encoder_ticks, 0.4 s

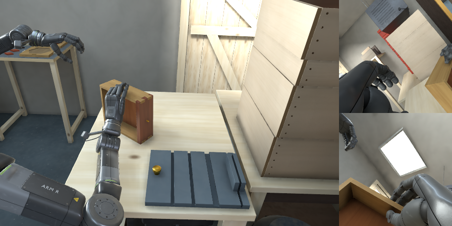R joints 54 44 -71 107 -96 -41 140, 543 -50 192, 83 56 -1, -7 13 99, 13, tips 16 36 124, 22 65 123, 2 62 121, -13 85 122, -28 88 109. L joints 74 74 -46 120 90 -36 5, 489 206 292, 52 -42 -74, -54 51 -67, 56, tips 15 -11 124, 21 -82 125, 4 -82 125, -13 -83 122, -28 -85 109. Torso joints 261. Base. Camera 96 -798 642, 59 61 -53, 73 -68 4
2665,2547,1243,3271,958,1586,3640,13,16,36,124,22,65,123,2,62,121,-13,85,122,-28,88,109,2891,2885,1526,3409,3075,1639,2105,56,15,-11,124,21,-82,125,4,-82,125,-13,-83,122,-28,-85,109,261,0,0,2048

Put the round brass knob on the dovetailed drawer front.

2620,2593,1252,3363,982,1572,3580,48,15,17,125,21,79,126,4,78,125,-13,93,122,-28,94,108,2891,2885,1526,3409,3076,1639,2104,56,15,-11,124,21,-82,125,4,-82,125,-13,-83,122,-27,-84,109,261,0,0,2048
